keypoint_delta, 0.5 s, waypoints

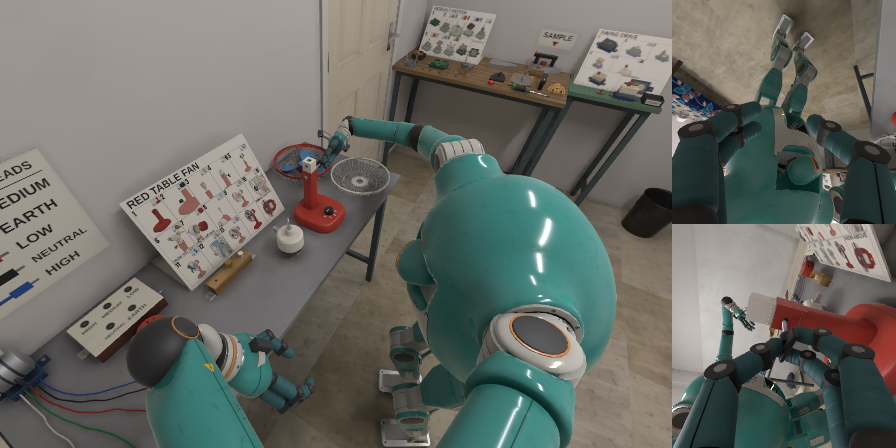R -29 619 904, -41 9 -91, -26 94 21, 2, tips 0 -9 144, 12 17 145, -12 5 146. L -56 539 190, 52 83 21, -47 6 88, 46, tips 0 32 145, 12 -31 147, -12 -31 147. Base. Camera 796, 2 71 70, 100 -2 0

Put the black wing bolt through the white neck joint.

R499505492496503501498494499t500514493i500488495m500487493 L500500500498500504502500496t500501500i500499500m500499500 B500500500
